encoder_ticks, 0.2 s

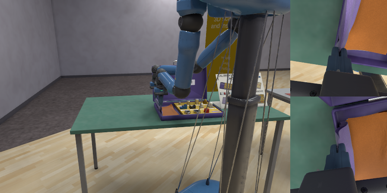R joints -21 35 53 0 -88 51, 600 -11 111, 1 1 -100, -50 -86 -1, 2. L joints -21 5 99 -1 -103 -9, 441 80 111, 1 1 -100, -50 -86 -1, 2. Torso joints 790. Base. Camera -618 1034 594, 76 -58 -29, -61 -79 -1
1805,2450,2655,2051,1047,2634,2,1810,2103,3173,2042,871,1941,2,790,0,0,2048

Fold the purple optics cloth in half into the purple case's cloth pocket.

1821,2411,2704,2062,1048,2618,3,1775,2096,3165,2025,885,1973,4,790,0,0,2048
